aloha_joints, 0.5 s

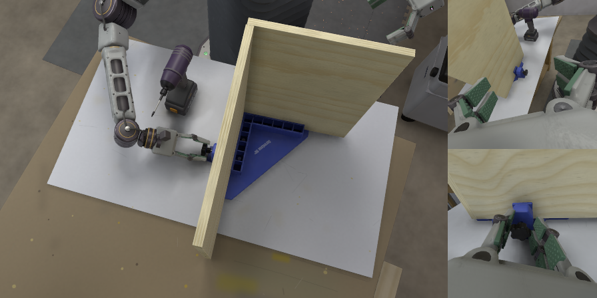R joints -18 57 20 81 -47 70 -69, 515 -531 61, 57 77 -30, 68 -64 -35, 40. L joints 63 35 -41 100 111 -86 137, 525 19 340, -17 -79 -59, -97 23 -3, 112. Torso joints 405. Camera 877 -660 1207, -27 16 -95, 50 87 0
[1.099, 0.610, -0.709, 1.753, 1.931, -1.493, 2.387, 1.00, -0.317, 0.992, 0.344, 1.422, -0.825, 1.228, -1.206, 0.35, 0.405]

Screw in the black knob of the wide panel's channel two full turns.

[1.098, 0.613, -0.707, 1.758, 1.933, -1.492, 2.388, 1.00, -0.105, 1.055, 0.103, 1.211, -0.672, 1.411, -0.852, 0.45, 0.405]
